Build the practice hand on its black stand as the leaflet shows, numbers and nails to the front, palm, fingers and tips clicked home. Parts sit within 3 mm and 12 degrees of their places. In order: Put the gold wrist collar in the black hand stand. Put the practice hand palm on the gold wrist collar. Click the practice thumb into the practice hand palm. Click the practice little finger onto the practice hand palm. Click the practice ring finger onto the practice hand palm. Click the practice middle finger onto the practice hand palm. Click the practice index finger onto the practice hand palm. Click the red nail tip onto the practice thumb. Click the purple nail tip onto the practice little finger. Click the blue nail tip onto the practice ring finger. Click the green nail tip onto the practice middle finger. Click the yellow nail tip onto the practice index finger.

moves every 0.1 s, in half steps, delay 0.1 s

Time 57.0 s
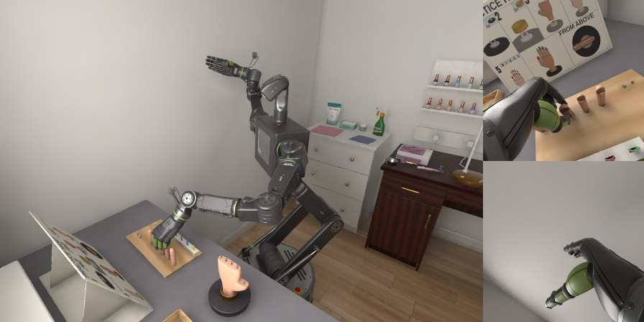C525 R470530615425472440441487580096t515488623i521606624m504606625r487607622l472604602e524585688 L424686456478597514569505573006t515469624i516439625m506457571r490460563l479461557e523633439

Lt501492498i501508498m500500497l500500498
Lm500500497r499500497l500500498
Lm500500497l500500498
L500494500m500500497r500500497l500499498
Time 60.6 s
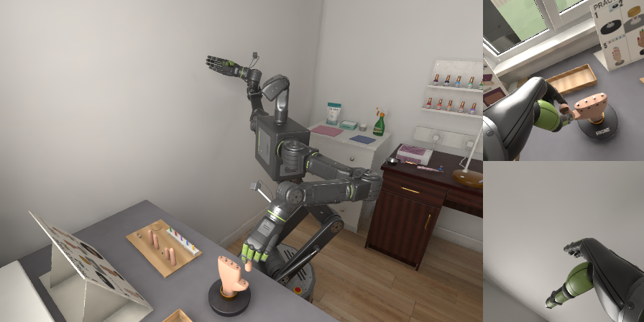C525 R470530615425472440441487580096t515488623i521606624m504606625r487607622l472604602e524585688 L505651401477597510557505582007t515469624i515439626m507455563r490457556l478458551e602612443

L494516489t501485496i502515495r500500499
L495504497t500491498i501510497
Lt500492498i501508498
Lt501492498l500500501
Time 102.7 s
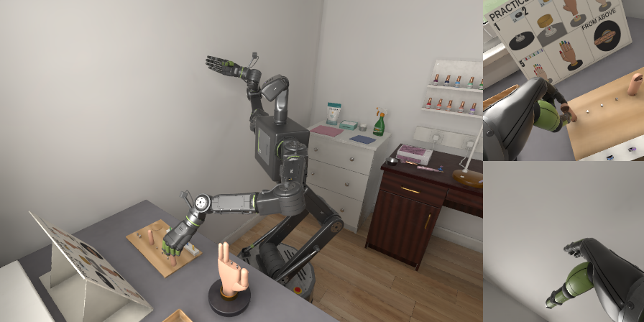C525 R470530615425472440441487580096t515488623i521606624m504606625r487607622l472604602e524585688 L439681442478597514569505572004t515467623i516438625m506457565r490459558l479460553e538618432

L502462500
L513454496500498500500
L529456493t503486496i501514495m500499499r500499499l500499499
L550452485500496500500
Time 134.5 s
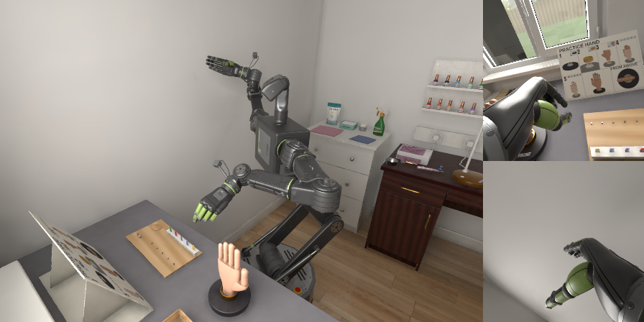C525 R470530615425472440442487580096t515488623i521606624m504606625r487607622l472604602e524584688 L460651451448586496542530585003t515466624i516439625m506456574r490460566l479461559e554612430

L444554573499504480500
L446554572498504478500e376490532
L446554572500502478500
L445552570501502480500
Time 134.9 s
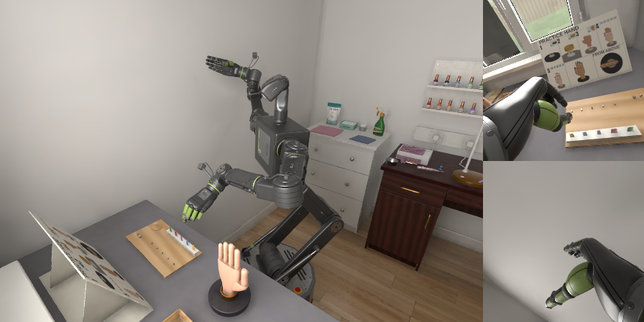C525 R470530615425472440442487580096t515488623i521606624m504606625r487607622l472604602e524584688 L450662464460591496548525584005t515468624i516438625m506456574r490460566l479461559e533611433

L450554565499504480500
L457550554499504484500
L473544531500502490500
L486534511
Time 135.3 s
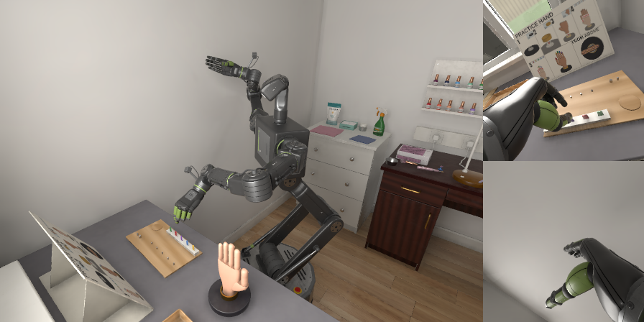C525 R469530616425472440441487580096t515488623i521606624m504606625r487607622l472604602e524584688 L438676479474597496553517583005t515468624i516438625m506456574r490460566l479461559e510615445

L496518499
L500506498
hold
hold
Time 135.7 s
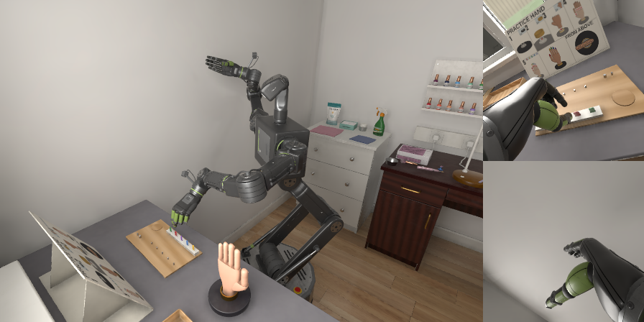C525 R470530615425472440441487580096t515488623i521606624m504606625r487607622l472604602e524584688 L437680480475597496553517583005t515468624i516438625m506456574r490460566l479461559e509616446

hold
L493512497
L487526494500502500500
L487532494t500495499i500504499m500500499r500500499
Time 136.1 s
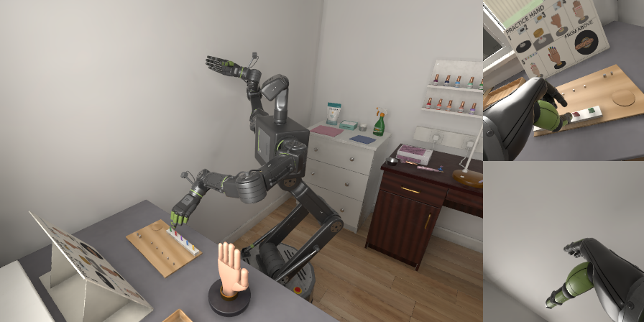C525 R470530616425472440441487580096t515488623i521606624m504606625r487607622l472604602e524584688 L436682479475597496553517583005t515468624i516438625m506456574r490460566l479461559e509617446

L491530495t500499500i500502500m499500500r500500501
L496528499500500502500t500497499i500503499r501500500
L500522500t500494498i501506498m500500497r500499498l500500498
L502512500t500499500i500501500m501500500r500500501l500500501
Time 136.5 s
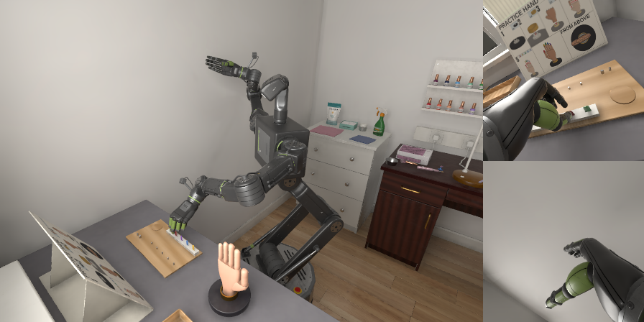C525 R470530616425472440441487580096t515488623i521606624m504606625r487607622l472604602e524584688 L434689479475597496554517582000t515464623i516442624m506456573r490460565l479461559e507621447

Lt500497499i500503499m500500499r500500499l500500499
Lt500497499i500503499m500500497r500500497l500500498
Lt500499501i500500501m500500502r500500501l500500501
hold
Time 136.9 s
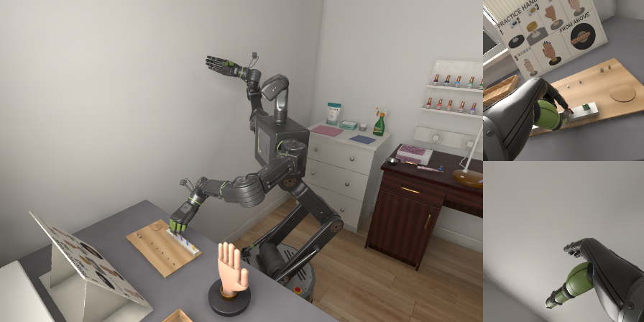C525 R470530616425472440441487580096t515488623i521606624m504606625r487607622l472604602e524584688 L434689479475597496554517582000t515461622i517445623m506456571r490459563l479461557e507621447

Lt500503501i499496501m500500503r500500503l500500502
Lt501495499i501505499m500500498r500500499l500499499
Lt501492498i501507498r500500497l501500497
Lt500497501i500502501m500500501r499500500l501500500
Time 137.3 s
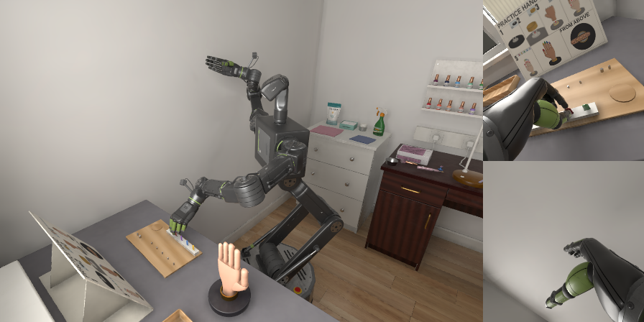C525 R470530615425472440441487580096t515488623i521606624m504606625r487607622l472604602e524584688 L434689479475597496554517582000t516460623i517446624m506456572r490460565l479461558e507621447

Lt500501500i500498500m500500502r500500501l500500501
Lt500497499i500503499m499500500r500499500l500499500
Lt500495497i501506497m500500497r500500497l500500497
Ll501500497
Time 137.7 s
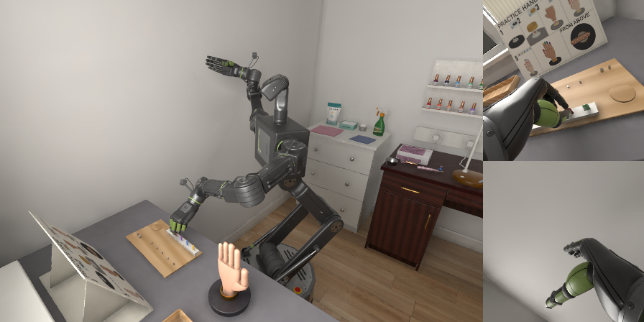C525 R470530616425472440441487580096t515488623i521606624m504606625r487607622l472604602e524584688 L434689479475597496554517582000t515460624i516445625m506456573r490459564l479460558e507621447

Lt501494498i501506498m500500497r500500497l501500498
Lm500500497r500500497l501499498
Li501505499m500500497l500500498
L502496500m500500497r500500497l500500498
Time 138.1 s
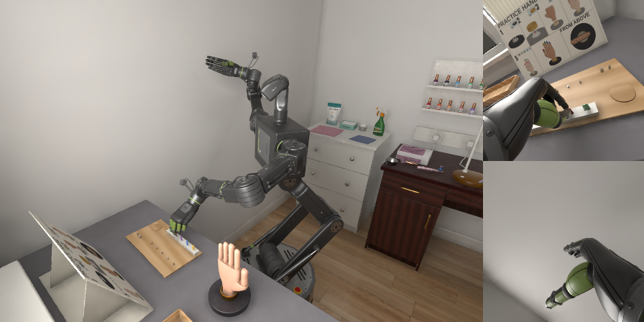C525 R470530616425472440441487580096t515488623i521606624m504606625r487607622l472604602e524584688 L434689479475597496554517582000t515459623i517446624m506456569r490460561l479460555e507621447

L502480500m500500497l500500498
L502462498m500500497r500499497l500499498
L503448495
L512442488m500500497l500499498
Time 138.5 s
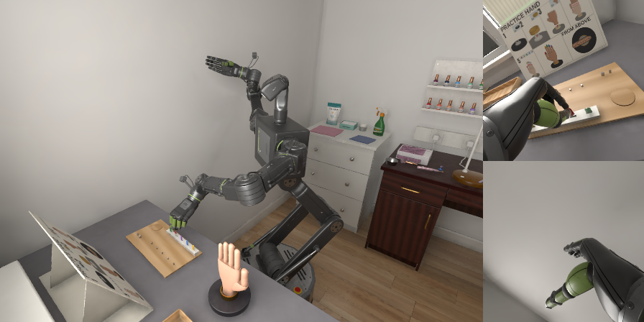C525 R470530615425472440441487580096t515488623i521606624m504606625r487607622l472604602e524584688 L434682479475597496554517582000t516459623i517446625m506456566r490459558l479460552e509618446

L534442472
L555446454500498500500m500499498r499499499l500499499
L571456441500496500500
L578464436500496500500
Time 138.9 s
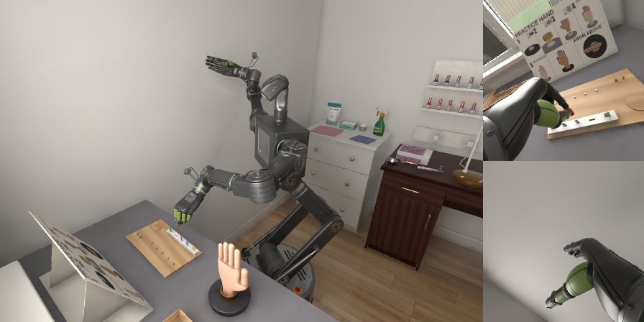C525 R470530616425472440441487580096t515488623i521606624m504606625r487607622l472604602e524584688 L445671470474597496553518583000t516459623i517446625m506455563r490458556l478458551e522612438

L580468435500496500500r500499499
L580468437498496500500
L580468435498496500500
L578466436500496500500
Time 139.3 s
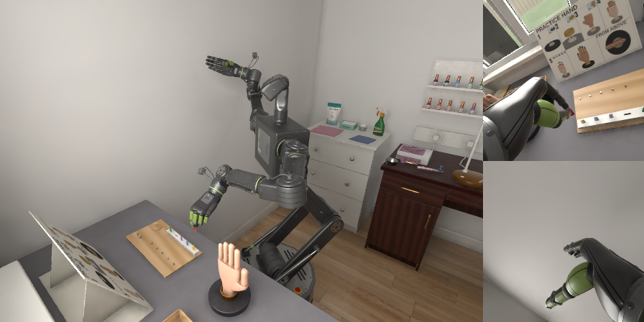C525 R470530615425472440441487580096t515488623i521606624m504606625r487607622l472604602e524585688 L463664456474596494550519585000t516459623i517446625m506455563r490457556l478458551e546612430

L578468438500496500500
L580468435
L578468436498496500500
L578466438e618530526
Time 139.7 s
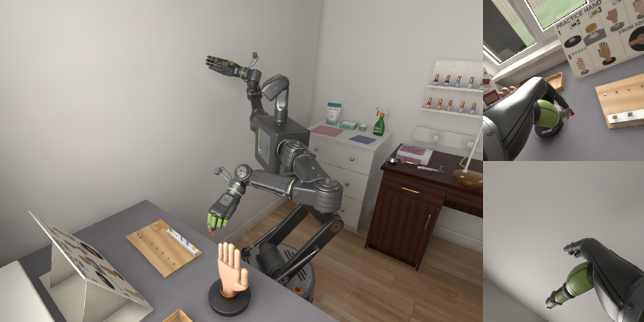C525 R470530615425472440441487580096t515488623i521606624m504606625r487607622l472604602e524585688 L480657442473596493548519586000t516459623i517446625m506455563r490457556l478458551e573615431

L578468438500496500500e613538533
L580468437500496500500e605542543
L578466436500496500500e593538547
L574468436500496500500e577532547
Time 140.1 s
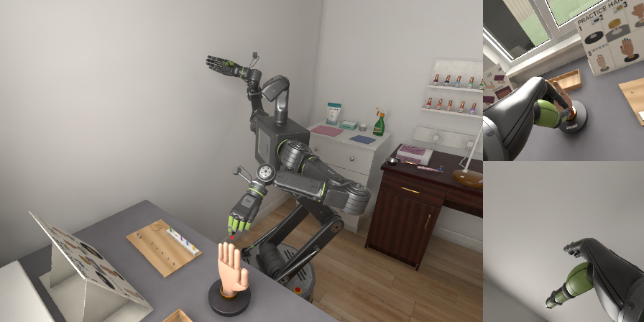C525 R470530615425472440441487580096t515488623i521606624m504606625r487607622l472604602e524585688 L498649428473596492545520587000t516459623i517446625m506455563r490457556l478458551e596623440

L560478435e556526539
L541484434498498500500e535516528
L517494436e514506512
L500502439e496500499
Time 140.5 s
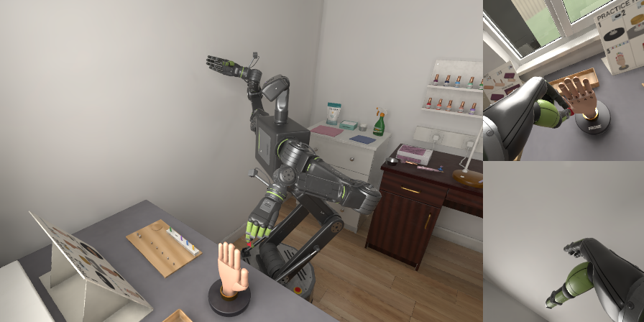C525 R470530615425472440441487580096t515488623i521606624m504606625r487607622l472604602e524585688 L508646416473596491544521588000t516459623i517446625m506455563r490457556l478458551e604627446

L488508441500498498500
L482508444
L484508452
L488506466
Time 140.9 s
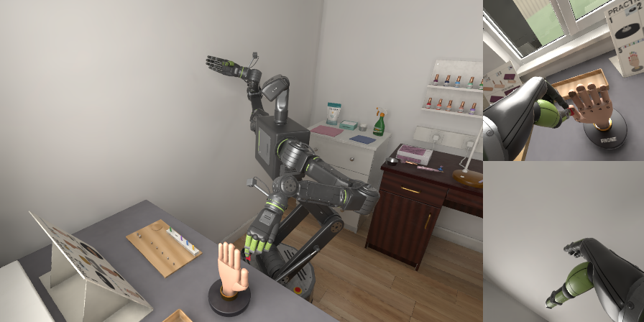C525 R470530615425472440441487580096t515488623i521606624m504606625r487607622l472604602e524585688 L505648402474596491543520588000t516459623i517446625m506455563r490457556l478458551e601625444

L493502481
L495500493
hold
hold
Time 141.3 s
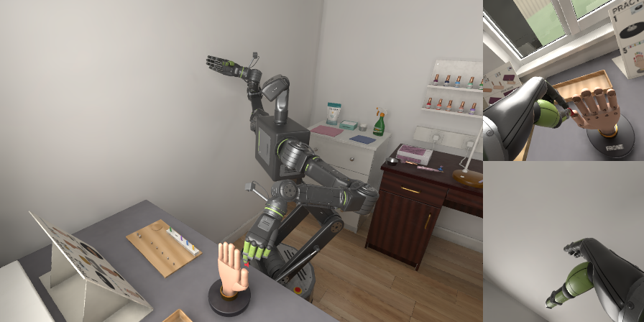C525 R470530615425472440441487580096t515488623i521606624m504606625r487607622l472604602e524585688 L505648399474596491543520588000t516459623i517446625m506455563r490457556l478458551e600625443

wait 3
L494498501
hold
hold
L498500502
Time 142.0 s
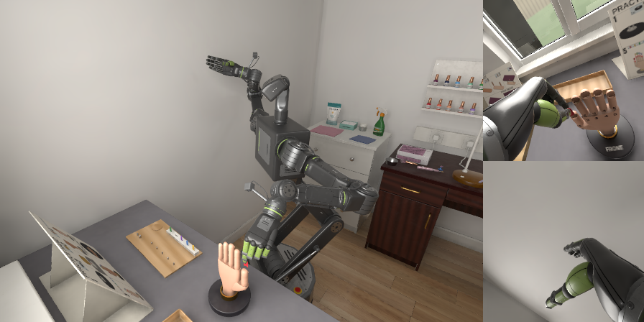C525 R470530615425472440441487580096t515488623i521606624m504606625r487607622l472604602e524585688 L504648399474596491543520588000t516459623i517446625m506455563r490457556l478458551e600625443

hold
hold
L496502501
L496506501
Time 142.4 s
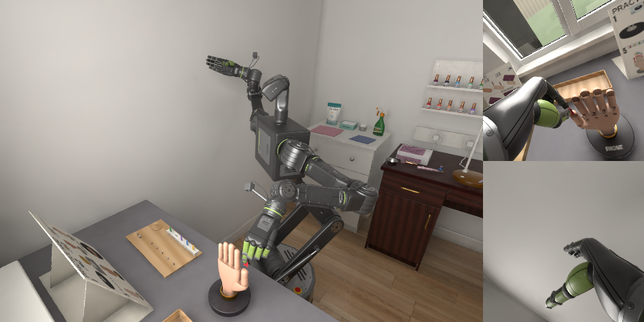C525 R470530615425472440441487580096t515488623i521606624m504606625r487607622l472604602e524585688 L504648399474596491543520588000t516459623i517446625m506455563r490457556l478458551e600625443

L496508501
L498510500
L496508499
L493508497
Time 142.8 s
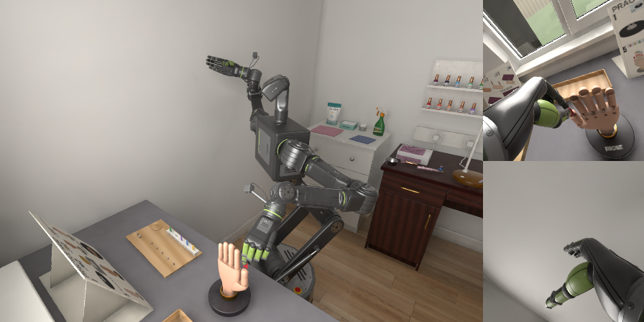C525 R470530615425472440441487580096t515488623i521606624m504606625r487607622l472604602e524585688 L504651399474596491543520588000t516459623i517446625m506455563r490457556l478458551e600624443

L496506499t502494499i501506498
L498506500
L498506500
L498504502t501493498
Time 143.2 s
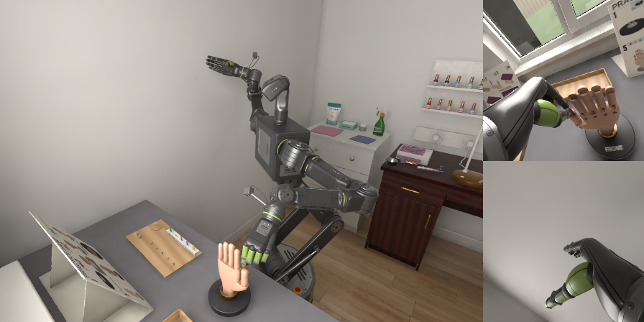C525 R470530615425472440441487580096t515488623i521606624m504606625r487607622l472604602e524585688 L504652399474596491543520588000t516459624i517446625m506455563r490457556l478458551e600624443

L498504502e502506502
L498506502e502506502
L498508502e502504502
L496498501i500507498e500500500
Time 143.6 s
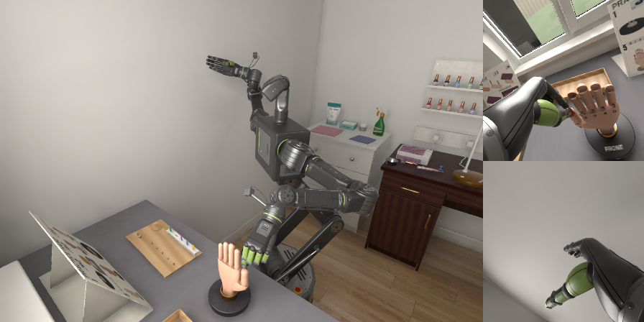C525 R470530615425472440441487580096t515488623i521606624m504606625r487607622l472604602e524585688 L504653399473596491543521588000t516459624i517446625m506455563r490457556l478458551e601625443

Le498498498
hold
hold
hold
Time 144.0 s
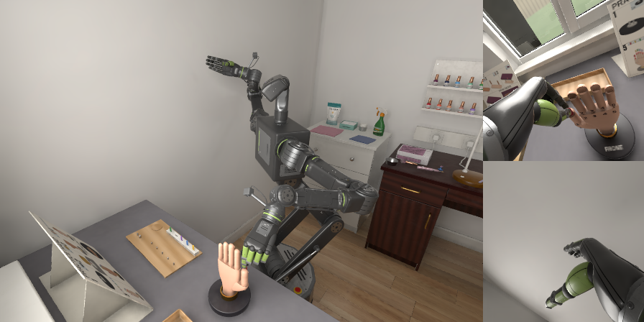C525 R470530615425472440441487580096t515488623i521606624m504606625r487607622l472604602e524585688 L504653399474596491543520588000t516459624i516446625m506455563r490457556l478458551e600625443

hold
L498502500t502490496i502511495
L500506500t503486494i503515493
L500510500
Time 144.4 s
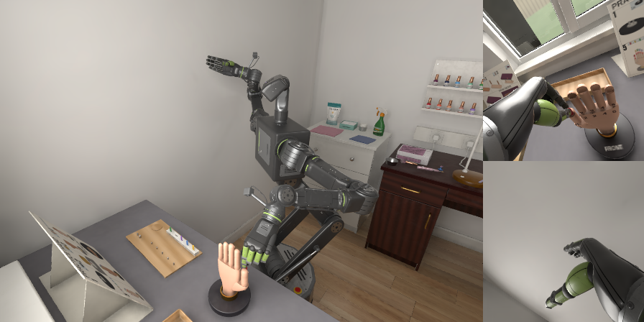C525 R470530615425472440441487580096t515488623i521606624m504606625r487607622l472604602e524585688 L504653399473596491543520588000t516459624i516446625m506455563r490457556l478458551e600625443

L498510502t502485494
L498512502500500498500
L498516500t502486495i502515494
L498518498
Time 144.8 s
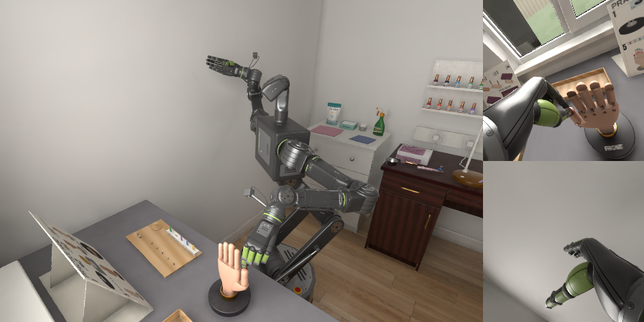C525 R470530616425472440441487580096t515488623i521606624m504606625r487607622l472604602e524585688 L504654399473596490543521588000t516458623i517447625m506455563r490457556l478458551e601625443

L500520498
L500518498
hold
hold
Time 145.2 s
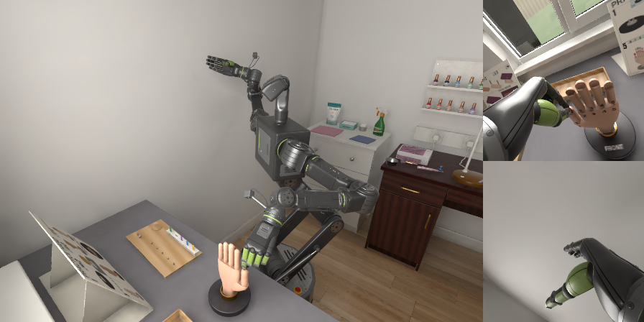C525 R470530616425472440441487580096t515488623i521606624m504606625r487607622l472604602e524585688 L504655399473596490543522588000t516458624i518446625m506455563r490457556l478458551e601625443

L498508500
L498502500t501490496i501512495
Lt500497499i500504499
Lt500501500i500499500
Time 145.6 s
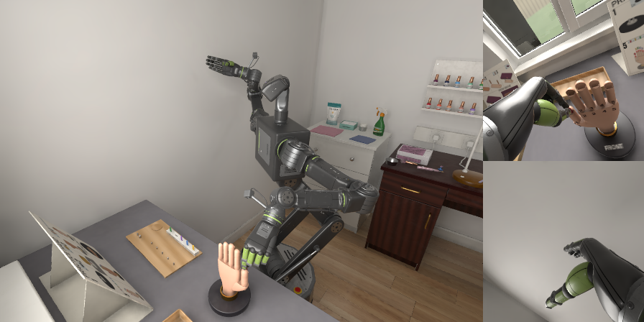C525 R470530615425472440441487580096t515488623i521606624m504606625r487607622l472604602e524585688 L504654399474596490543521588000t516458624i517446625m506455563r490457556l478458551e601625443

Lt500503500i500497500
Lt500504500i500496500
hold
hold
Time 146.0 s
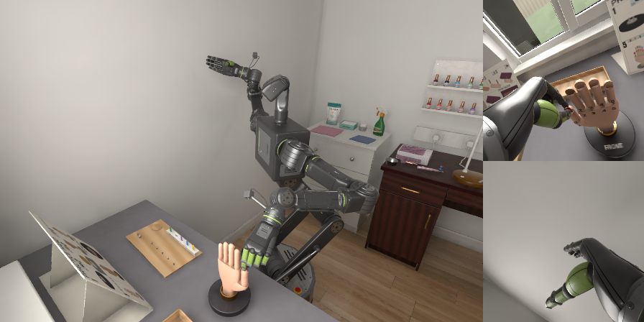C525 R470530615425472440441487580096t515488623i521606624m504606625r487607622l472604602e524585688 L504655399474596491543520588000t516461624i517443625m506455563r490457556l478458551e601625443

L498498500i500498500
L498494500i500497500
L498476500i500498500
L498452500t500503500m500502503r500500503l500501503
L496434503t500504500i499499500m500502505r500501504
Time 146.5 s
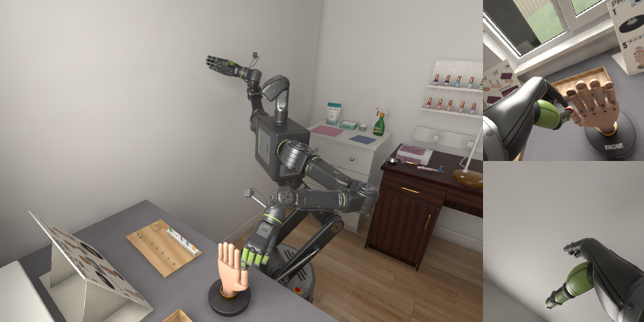C525 R470530615425472440441487580096t515488623i521606624m504606625r487607622l472604602e524585688 L504652399474596490543520588000t516463624i517440625m506455563r490457556l478458551e600624443

L493424509500500502500m500501507r500502507l501502506e482498489
L478432528501500508500t500503501m500499505e478502488
L462446549500500514500t499502501i499499501m500500503r500500504l500500503
L447460566499498518500m500500502r500500502l500500502
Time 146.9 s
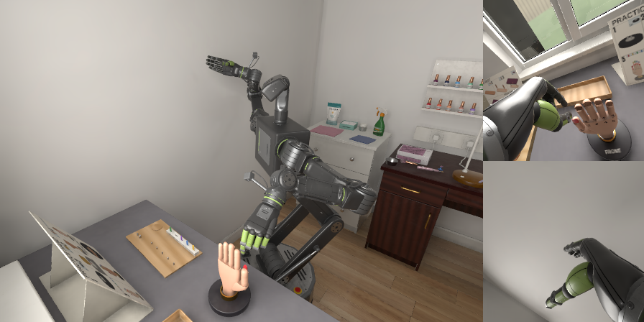C525 R470530615425472440441487580096t515488623i521606624m504606625r487607622l472604602e524584688 L501637403470595491542522588004t516467624i516439625m506456570r490459563l479461557e596623440

L436472578500498522500i499500500m500500502r500500502l500500502
L434480585500498524500m500500502
L434486585500498522500m500500502r500500502
L432494585499500518500m500500502
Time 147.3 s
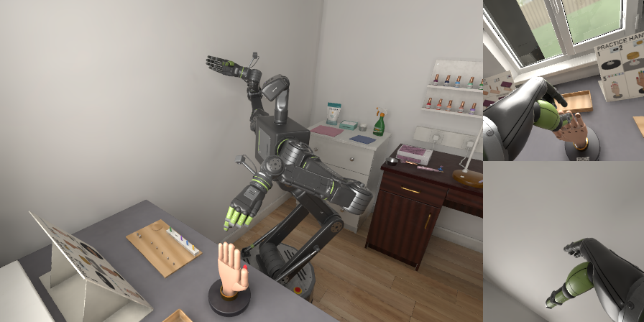C525 R470530615425472440441487580096t515488623i521606624m504606625r487607622l472604602e524585688 L487631420454588490536529588005t515468625i515439625m507457572r490459565l478460559e589620436

L432504585500500512500
L431520583499502504500
L433534581498502498500
L436548576498504490500
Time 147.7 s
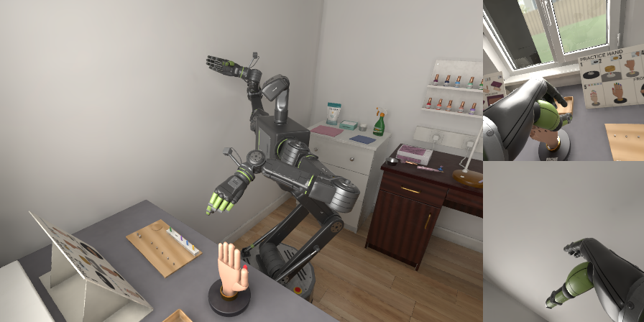C525 R470530615425472440442487580096t515488623i521606624m504606625r487607622l472604602e524584688 L473633438448585489535533588005t515468625i515439625m507457574r490459566l478460559e571613431

L439556571497506482500e387476493
L443566567496506478500e381476504
L446570562496506474500e384480512
L448574562495506472500
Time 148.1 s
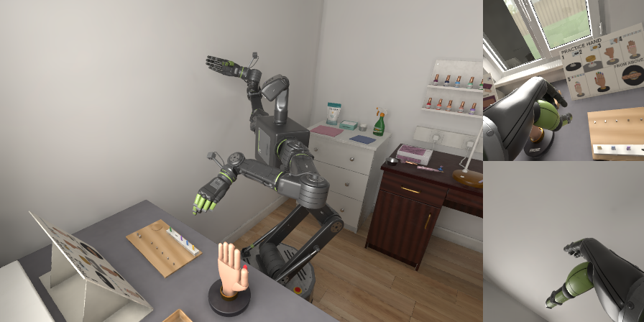C525 R470530615425472440442487580096t515488623i521606624m504606625r487607622l472604602e524585688 L460647453459591489542530586005t515468625i515439625m507457574r490459566l478460559e545609431

L448574562495506472500
L448574562496506474500
L449574560496506474500
L453572557496506476500
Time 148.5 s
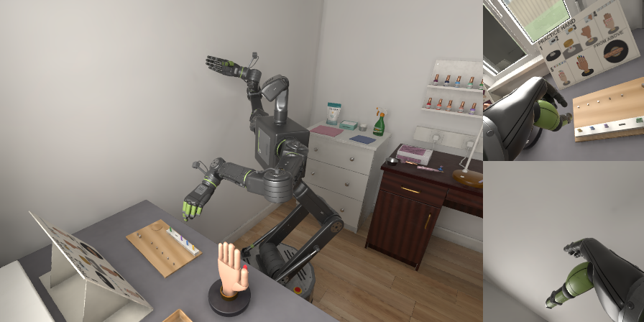C525 R470530615425472440441487580096t515488623i521606624m504606625r487607622l472604602e524585688 L449664466478597487551523583005t515468625i515439625m507457574r490459566l478460559e520610439

L460566548497506480500
L476552526498504488500
L491538506499502496500
L499520496
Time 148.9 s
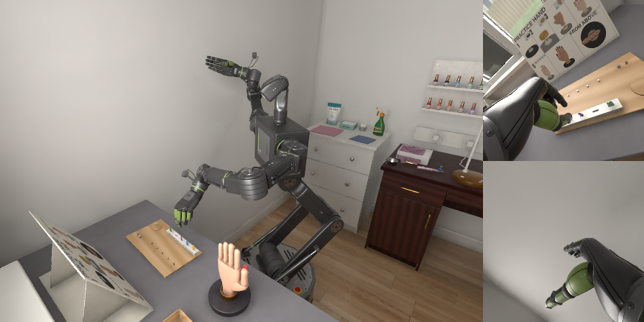C525 R469530616425472440441487580096t515488623i521606624m504606625r487607622l472604602e524585688 L442677475490598485557518580005t515468625i515439625m507457574r490459566l478460559e509614446

L502508498
hold
hold
hold
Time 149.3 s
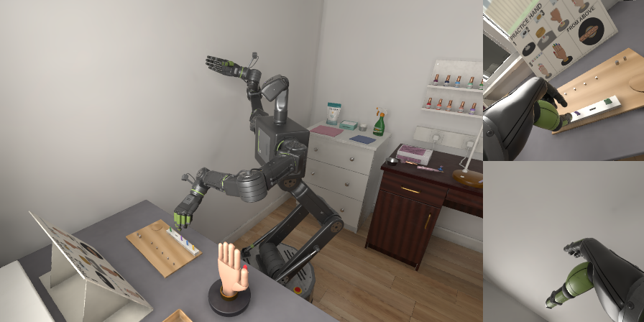C525 R470530616425472440441487580096t515488623i521606624m504606625r487607622l472604602e524585688 L442680474490598485557518580005t515468625i515439625m507457574r490459566l478460559e509615446

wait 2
L504498497
hold
L502498498
hold
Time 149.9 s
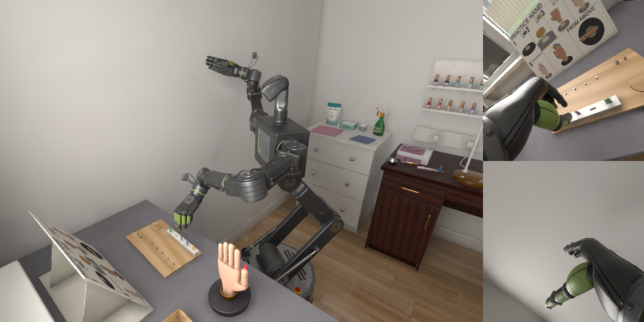C525 R470530615425472440441487580096t515488623i521606624m504606625r487607622l472604602e524585688 L443679474490598485557518580005t515468625i515439625m507457574r490459566l478460559e510615445

hold
L497512494
L492528489502500500500t500499500
L492534489
L494534491t500498500
